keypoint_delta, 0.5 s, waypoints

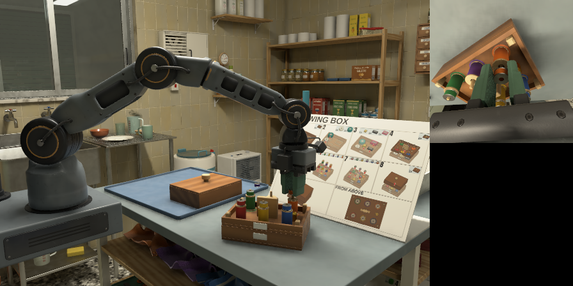R 188 273 891, 1 100 0, 72 0 -69, 20. Base. Camera 381, 0 17 99, 100 2 0

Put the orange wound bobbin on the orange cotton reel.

R500514500503500497497500503 B500500500
